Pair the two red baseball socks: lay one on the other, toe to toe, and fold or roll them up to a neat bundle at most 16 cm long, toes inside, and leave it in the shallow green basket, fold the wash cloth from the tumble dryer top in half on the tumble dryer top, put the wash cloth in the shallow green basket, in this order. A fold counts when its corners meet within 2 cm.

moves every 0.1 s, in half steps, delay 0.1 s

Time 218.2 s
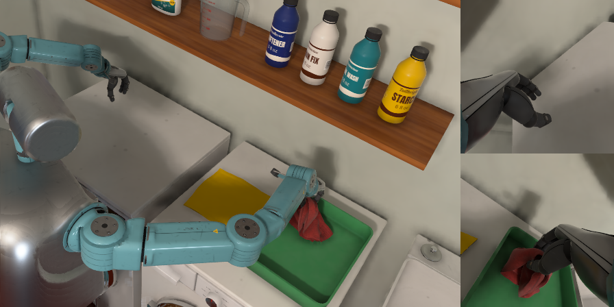C542 R598754479504600503575495566014t515532625i522562625m504560626e539704400 L433749585501600500453500412046t515483625i521423625m504422625e357685532

R515502485
R528506469
R534510459
R534510461
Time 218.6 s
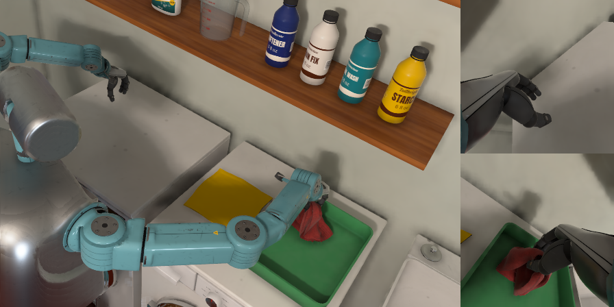C542 R602755475504600504575495566014t515532625i522562625m504560626e539704399 L433749585501600500453500412046t515483625i521423625m504422625e357685532

R531514465
R528518469
R525524471498500501500
R522528474
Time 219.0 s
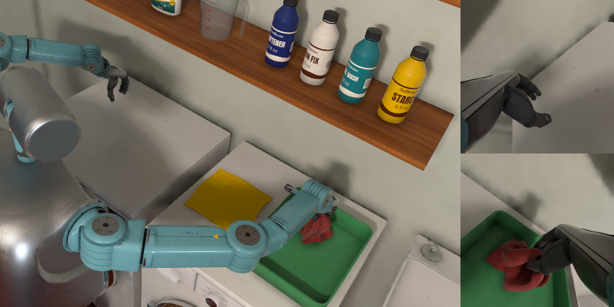C542 R608758467504600503575495566014t515532625i522562625m504560626e539706398 L433749585501600500453500412046t515483625i521423625m504422625e357685532

R517528482498500501500
R511530487
R507530492
R506528494
